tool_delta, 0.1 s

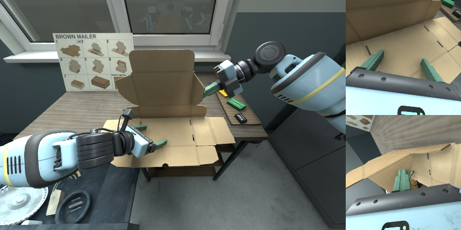R 107 245 350, -81 58 -5, 58 81 -7, 0. L -75 370 262, 49 61 62, 79 0 -62, 100. Base. Head 0 45. Camera 1148, 0 71 71, 100 0 0

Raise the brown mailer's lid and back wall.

R552503480515504501501 L486498510500495500500 B500500500
